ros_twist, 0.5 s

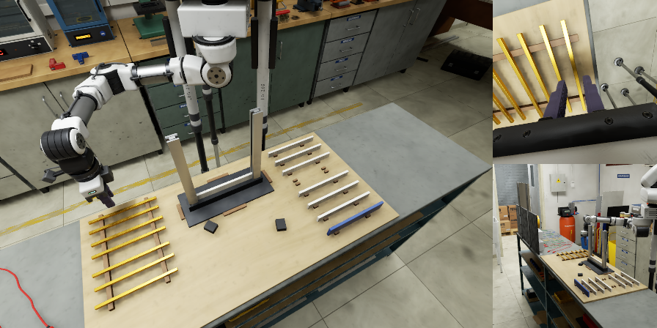R 657 -277 100, 0 1 -100, -86 -51 0, 26. Base. Camera 1017 158 695, -65 -6 -75, -7 100 -2

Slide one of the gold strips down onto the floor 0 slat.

twist: {linear: {x: 0.002, y: -0.001, z: -0.045}, angular: {x: 0.00, y: 0.00, z: 0.00}}
gripper: {position: 0.026}
cmd_vel: {linear: {x: 0.000, y: 0.000}, angular: {z: 0.000}}
